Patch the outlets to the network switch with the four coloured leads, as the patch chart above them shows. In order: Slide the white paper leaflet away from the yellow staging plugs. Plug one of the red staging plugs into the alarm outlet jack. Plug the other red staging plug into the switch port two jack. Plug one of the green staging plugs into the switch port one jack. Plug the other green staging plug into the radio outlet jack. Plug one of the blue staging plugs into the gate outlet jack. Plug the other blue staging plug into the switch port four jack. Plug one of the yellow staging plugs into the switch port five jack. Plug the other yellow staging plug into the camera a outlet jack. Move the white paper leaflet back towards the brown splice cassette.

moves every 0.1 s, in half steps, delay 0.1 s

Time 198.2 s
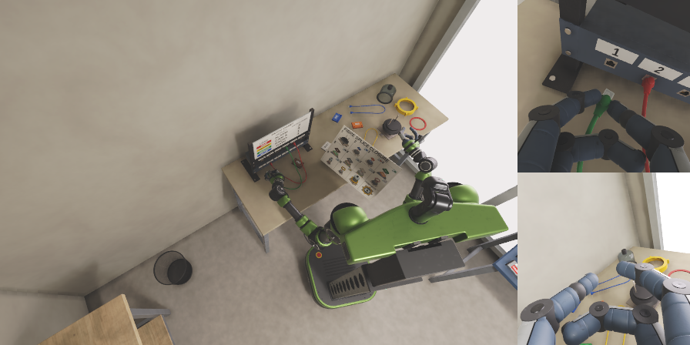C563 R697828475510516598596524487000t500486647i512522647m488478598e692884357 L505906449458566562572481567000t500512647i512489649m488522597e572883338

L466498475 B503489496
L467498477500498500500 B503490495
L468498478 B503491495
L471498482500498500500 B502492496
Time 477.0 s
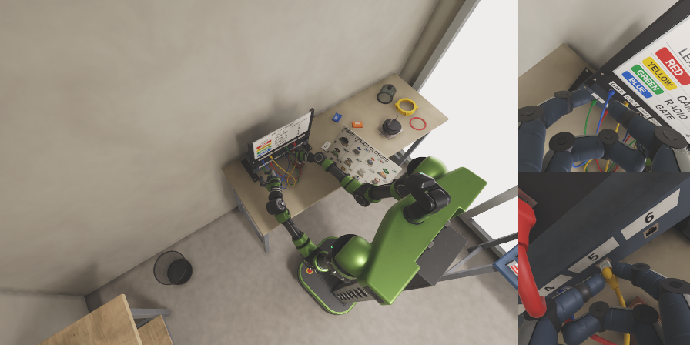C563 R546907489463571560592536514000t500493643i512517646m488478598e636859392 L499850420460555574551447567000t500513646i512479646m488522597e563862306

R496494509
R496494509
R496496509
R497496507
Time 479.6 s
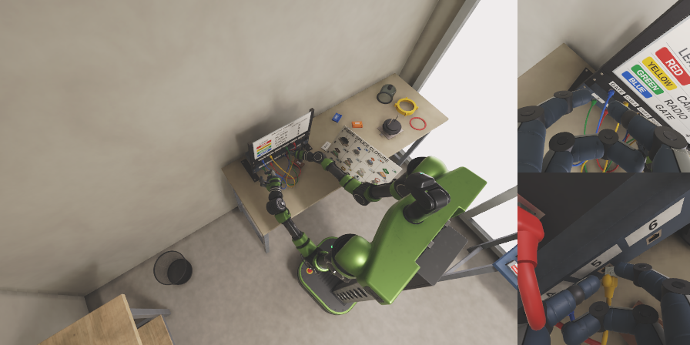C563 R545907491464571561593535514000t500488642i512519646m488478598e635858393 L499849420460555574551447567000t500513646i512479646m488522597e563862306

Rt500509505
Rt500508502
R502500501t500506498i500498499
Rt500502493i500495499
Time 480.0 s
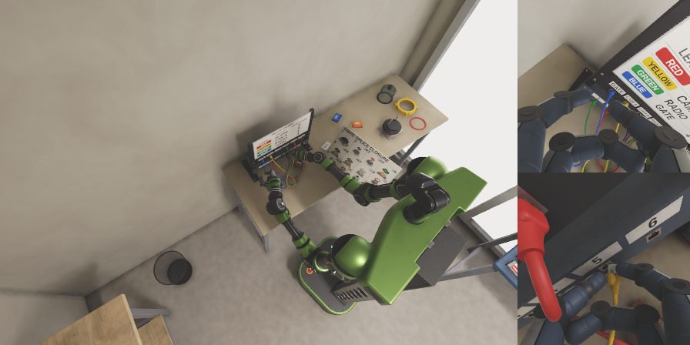C563 R545906490464571560593535514000t500494648i512521646m488480598e636858392 L499849420460555574551446567000t500513646i512479646m488522597e563862306

Rt500491495i500493498
Rt500486495i500491497
Rt500487494i500490497
Rt500493495i500495498
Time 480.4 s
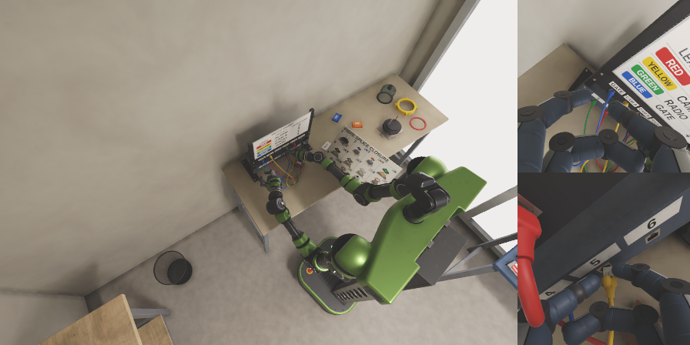C563 R546907490464571561593535514000t500486642i512515644m488478598e636858392 L499850420460555574551447567000t500513646i512479646m488522597e563862306

Rt500502500i500503501
Rt500506505i500506503
Rt500506506i500506503
Ri500504502
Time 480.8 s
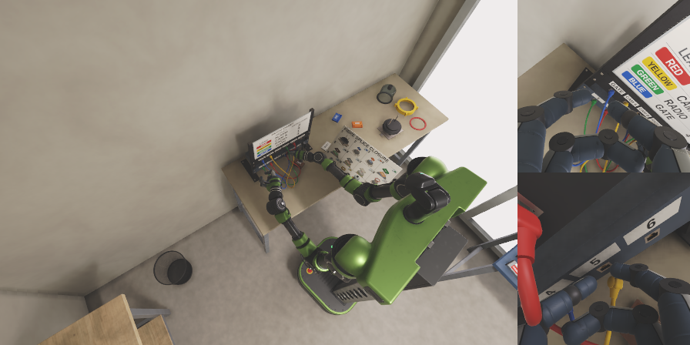C563 R546907490464571561593535514000t500485642i512516645m488478598e636858392 L499850420460555574551447567000t500513646i512479646m488522597e563862306

Rt500502504
Rt500501504
Rt500500504i500501500
Rt500498503
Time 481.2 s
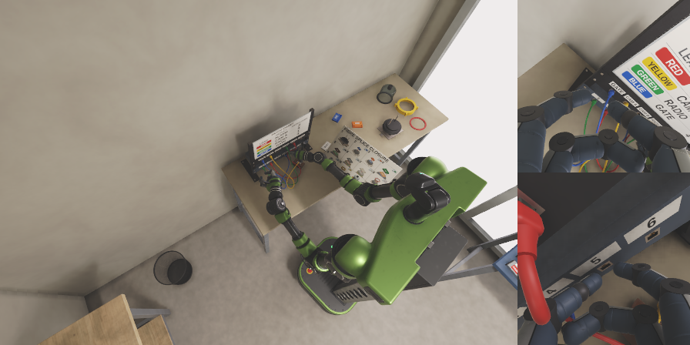C563 R546907490464571561593535514000t500490646i512519646m488478598e636859392 L499849420460555574551447567000t500513646i512479646m488522597e563862306

Rt500496501
Rt500493499
R502498501t500491497
R504498500t500491496
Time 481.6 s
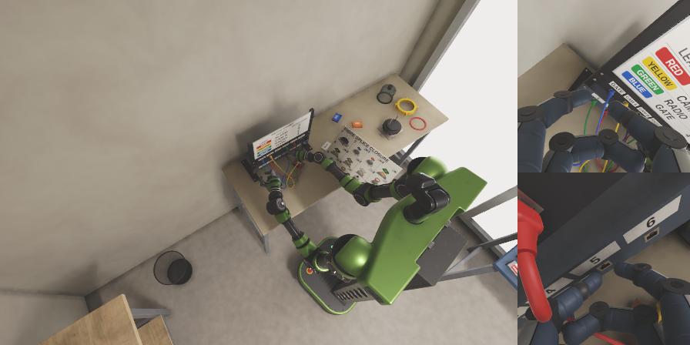C563 R546907490464571560593535514000t500489646i512519646m488478598e636859392 L499850420460555574551447567000t500513646i512479646m488522597e563862306

R512496499t500492496
R520496496t500496498
R528498493t500503502
R532498493t500506503
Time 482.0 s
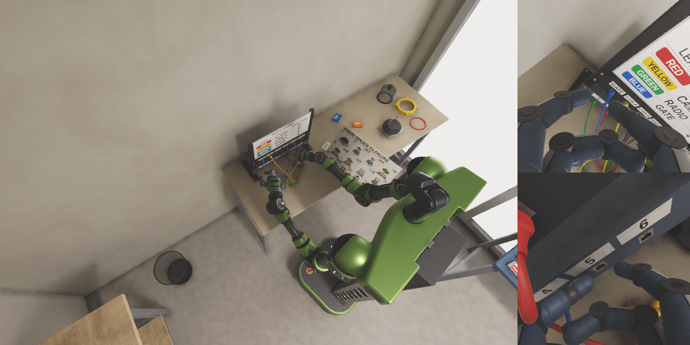C563 R548907490464571561593535514001t500481642i512519646m488478598e637859391 L499850420460555574551447567000t500513646i512479646m488522597e563862306

R537498493t500506503
R542494496
R546494498
R551494500
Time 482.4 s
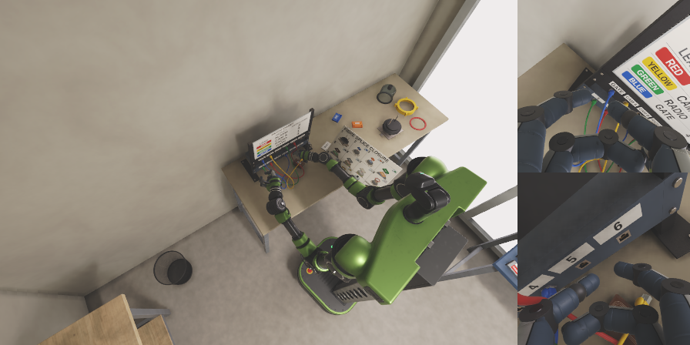C563 R554906489464571561593535514000t500487645i512519646m488478598e640860388 L499850420461555574551447567000t500513646i512479646m488522597e563862306

R551492496
R552490489503498499500
R548484479
R545480471505496498500
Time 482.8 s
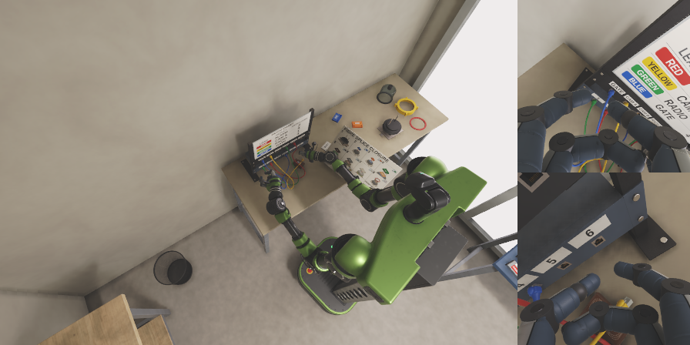C563 R563905488464571561593535515000t500487645i512519646m488478598e645862384 L499850420461555574551447567000t500513646i512479646m488522597e563862306

R536480466504494500500
R527484471503494499500
R518490482
R509494491
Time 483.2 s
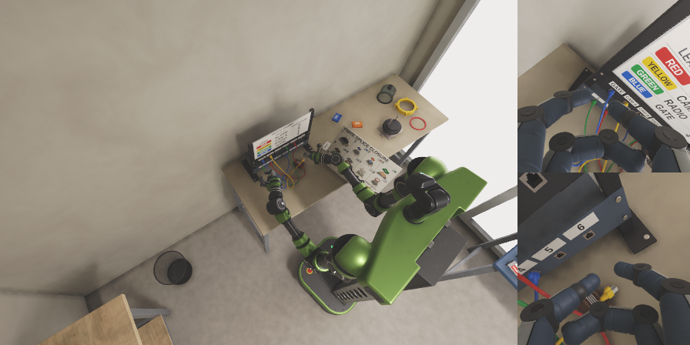C563 R570902483462570561592534518000t500487645i512519646m488478598e649863378 L499849420460555574551447567000t500513646i512479646m488522597e563862306

hold
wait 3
Ri500502500
hold
hold
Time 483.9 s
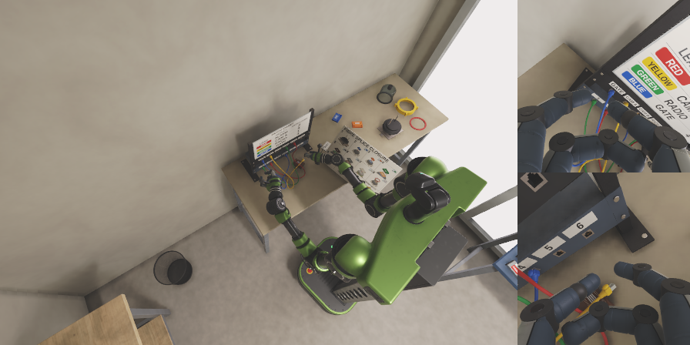C563 R570902483462570561592534519000t500487645i512520646m488478598e650863377 L499850420460555574551447567000t500513646i512479646m488522597e563862306

R501498498
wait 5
R499500497503502504500
R497500496503506508500
R495504493502514514500
R493506492504520520500
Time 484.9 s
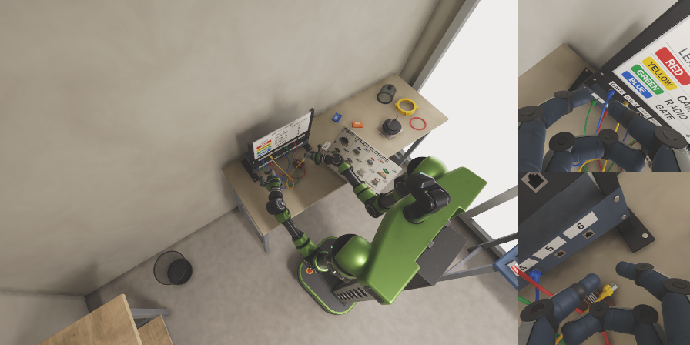C563 R570902483462569562592535518000t500487645i512521646m488478598e650863376 L499850420460555574551447567000t500513646i512479646m488522597e563862306

R489508490502526523500
R489508490502528523500
R488508492500530522500
R489508490499532520500
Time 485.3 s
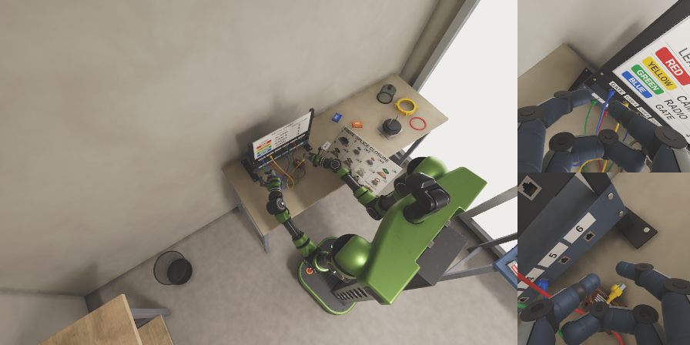C563 R568903482462564567589545507000t500487645i512521646m488478598e652864373 L499850420460555574551447567000t500513646i512479646m488522597e563862306

R487508489496534518500
R487508489495534515500
R486508491492534512500
R486508493491534509500
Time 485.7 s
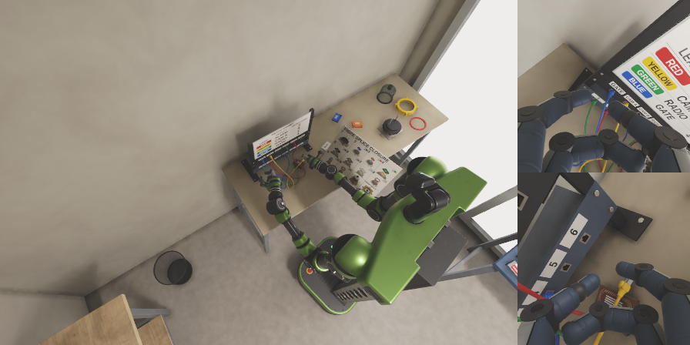C563 R566904481470560574581557487000t500487645i512521646m488478598e652864372 L499850420460555574551447567000t500513646i512479646m488522597e563862306

R486506493488536507500
R486506493485536504500
R486506493482534500500
R486506491480532499500
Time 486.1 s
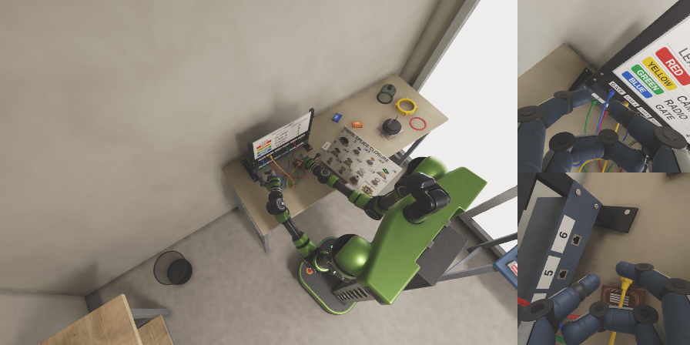C563 R563906480483564575573559466000t500487645i512521646m488478598e648863374 L499850420460555574551447567000t500513646i512479646m488522597e563862306

R486504493479530498500
R487504494478530496500
R487504494474528494500
R489504495473526491500
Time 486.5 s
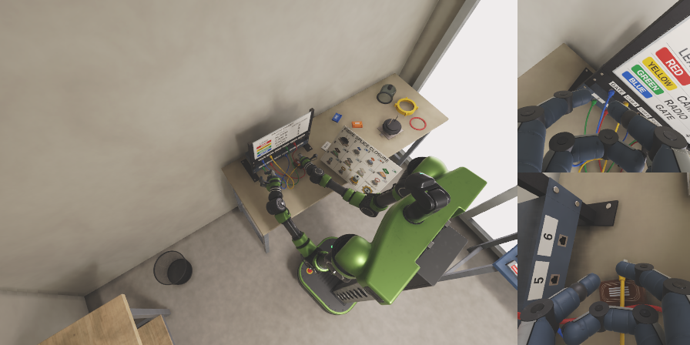C563 R561908479498574568565552445000t500488645i512521646m488478598e641862378 L499850420460555574551447567000t500513646i512479646m488522597e563862306

R488504497473524491500
R488502497473524491500
R488502497471522491500
R490502497470520488500
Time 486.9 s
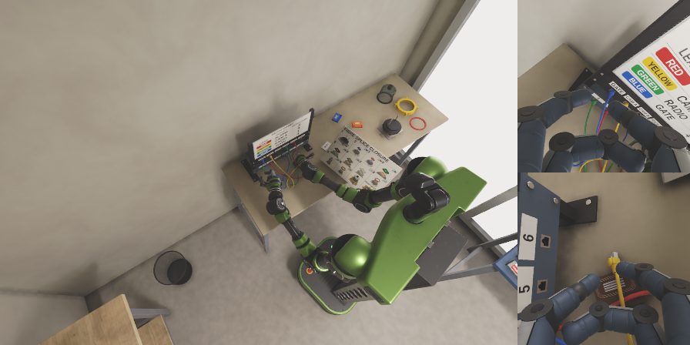C563 R559909478510582556559541430000t500488645i512521646m488478598e633860384 L499850420460555574551447567000t500513646i512479646m488522597e563862306

R492502498469518487500
R495502497471516486500
R495500497477512489500
R496498498484508492500
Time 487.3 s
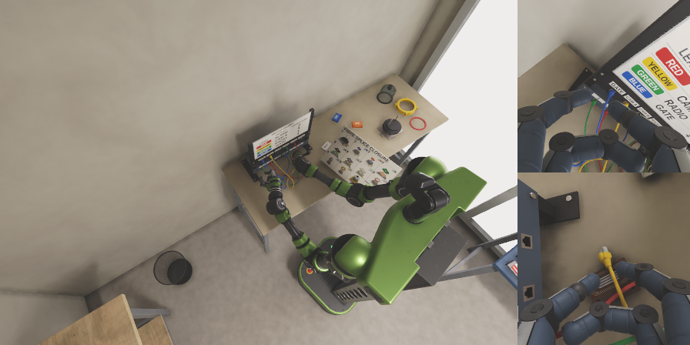C563 R558910477523590536551520416000t500488645i512521646m488478598e623855391 L499850420460555574551447567000t500513646i512479646m488522597e563862306

R499498497491504496500
hold
R501498498
hold
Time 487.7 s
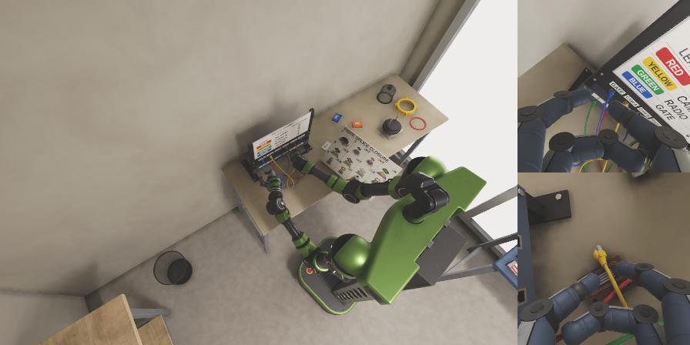C563 R557910476528592528548512413000t500488645i512521646m488478598e619853394 L499850420460555574551447567000t500513646i512479646m488522597e563862306

hold
hold
hold
R502498501
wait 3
R504506502
R505512504
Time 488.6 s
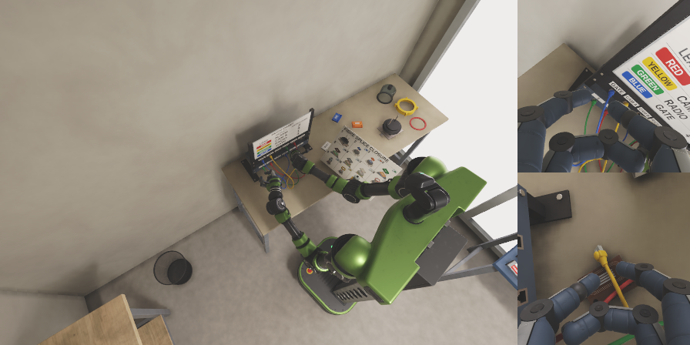C563 R557910477528592528548512413000t500488645i512521646m488478598e619852394 L499850420460555574551447567000t500513646i512479646m488522597e563862306

R508522506
R510528507
R512530508
R510526507
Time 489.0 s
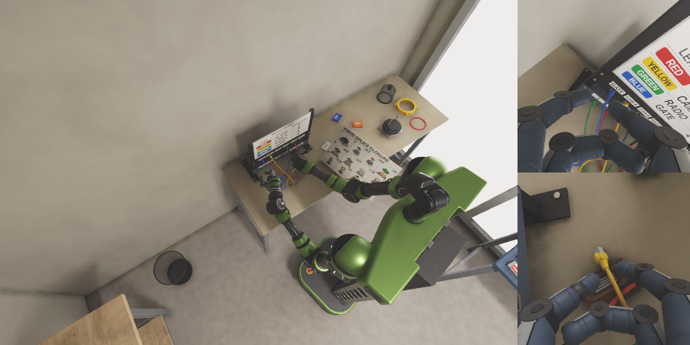C563 R558914478528592528548512413000t500488645i512521646m488478598e619852395 L499850420460555574551447567000t500513646i512479646m488522597e563862306

R508520506
R506516505
R505510503
R504506502
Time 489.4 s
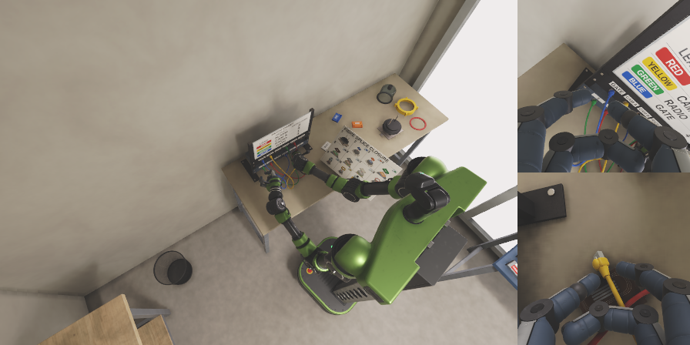C563 R559918479528592528548512413000t500488645i512521646m488478598e619852396 L499850420460555574551447567000t500513646i512479646m488522597e563862306

hold
R503504499i500500501
Ri500501502
hold
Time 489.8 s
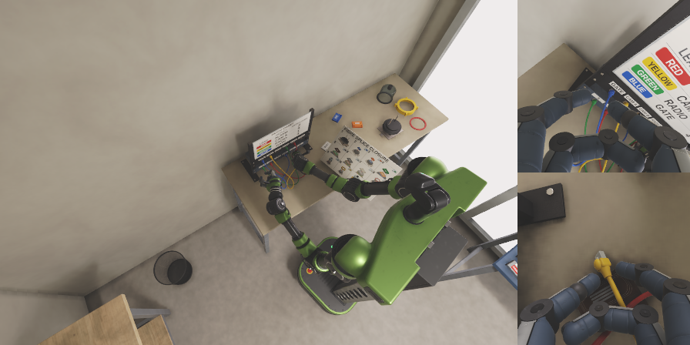C563 R559919480528592528548512413000t500488645i512521646m488478598e619852396 L499849420460555574551446567000t500513646i512479646m488522597e563862306

Ri500502502
Ri500502502
R504504500i500503502
R506506501
R509506500i500504501
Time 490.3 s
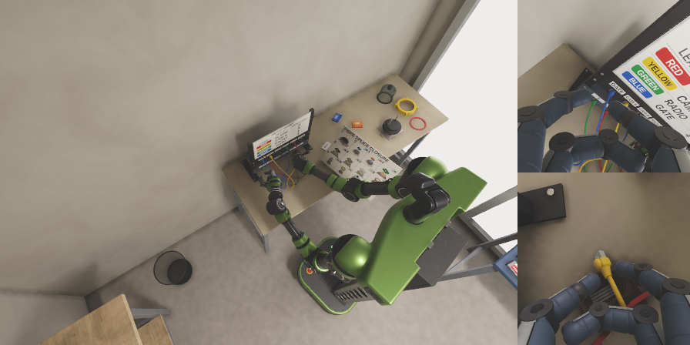C563 R559918480528592528548512413000t500488645i512521647m488478598e619852396 L499850420460555574551446567000t500513646i512479646m488522597e563862306

hold
Ri500505500
R504506500i500506500
Ri500507501
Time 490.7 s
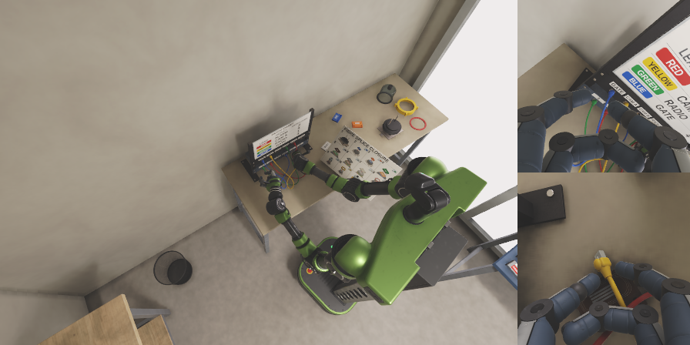C563 R560918480528592528548512413000t500488645i512520646m488478598e619852396 L499850420460555574551446567000t500513646i512479646m488522597e563862306

Ri500507502
Ri500507503
R506504496i500507504
R511504496
Ri500506504
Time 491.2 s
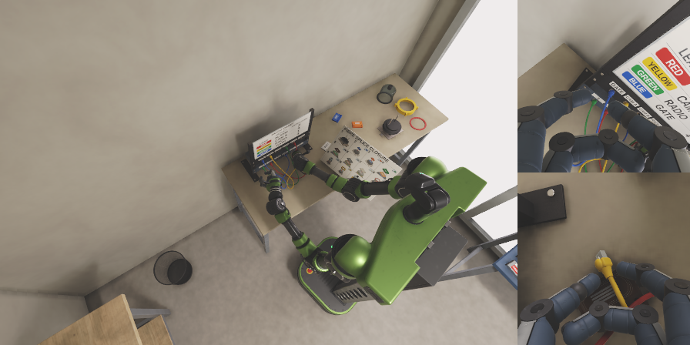C563 R560918480528592528548512413000t500488645i512522646m488478598e619852396 L499850420460555574551446567000t500513646i512479646m488522597e563862306

Ri500506504
R508506497i500506503
Ri500506502
Ri500506500
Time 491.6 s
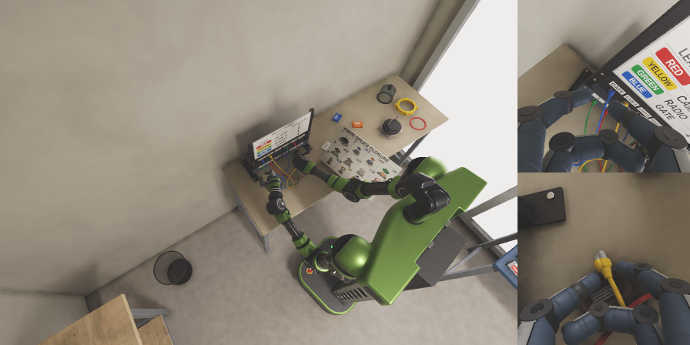C563 R560918480528592528548512413000t500488645i512521648m488478598e620852396 L499849420460555574551446567000t500513646i512479646m488522597e563862306

Ri500507499
R504506497i500507498
R504500497
R504496497
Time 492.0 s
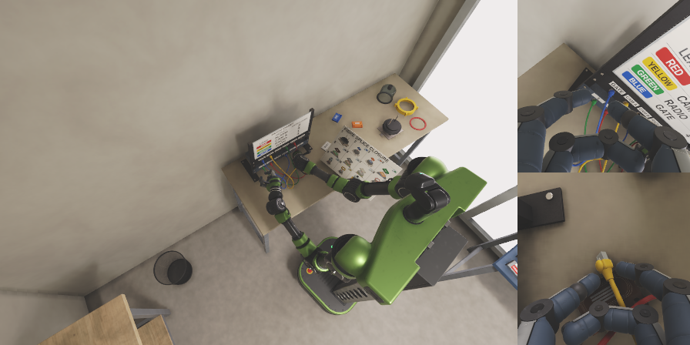C563 R561919480528592528548512413000t500488645i512522646m488478598e620852396 L499850420461555574551447567000t500513646i512479646m488522597e563862306

Ri500504502
Ri500499503
Ri500494503
R501498498i500490502
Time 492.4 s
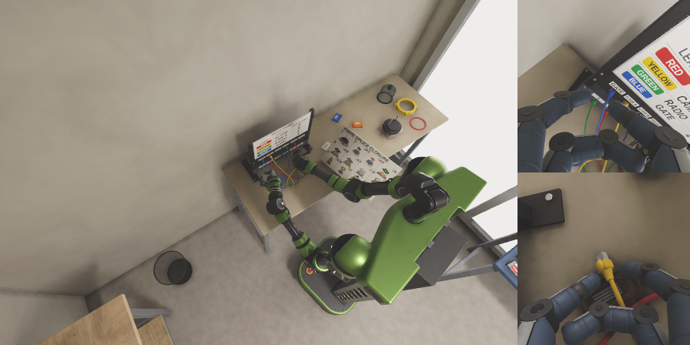C563 R561918480528592528548512413000t500488645i512526647m488478598e620853395 L499849420460555574551447567000t500513646i512479646m488522597e563862306

Ri500487500
Ri500488498
Rt500506499i500488496
Rt500512498i500489494
